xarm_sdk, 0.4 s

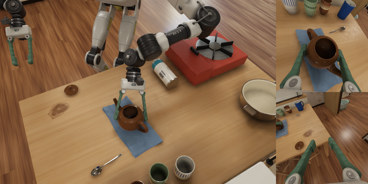R 632 -168 872, 72 39 -58, 47 -88 0, 50. L 711 377 773, 71 15 -68, 34 -93 15, 111. Camera 1180 557 1559, -60 -19 -78, -30 95 0
right.set_servo_cartesian([632.5, -168.2, 871.8, -179.6, -54.9, 27.9])
right.set_gripper_position(340)
left.set_servo_cartesian([710.9, 376.8, 773.4, 167.5, -45.5, 29.1])
left.set_gripper_position(761)

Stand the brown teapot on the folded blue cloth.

right.set_servo_cartesian([632.2, -168.1, 871.9, -179.7, -54.9, 27.9])
left.set_servo_cartesian([710.6, 376.7, 773.7, 167.4, -45.5, 29.2])
left.set_gripper_position(850)
